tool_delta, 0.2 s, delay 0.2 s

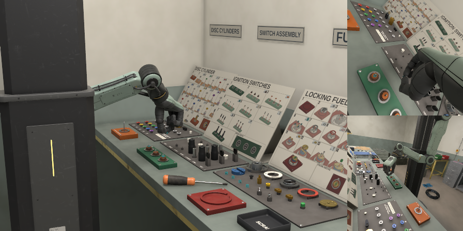R -26 436 1635, -1 100 1, 59 0 80, 0, tips 22 43 129, 25 66 132, 8 53 80, -14 51 71. Base. Camera 1347, 0 22 98, 100 1 0

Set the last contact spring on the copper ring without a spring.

R507470508500499533500t500503499i500496498m500500500r500500500 B500500500
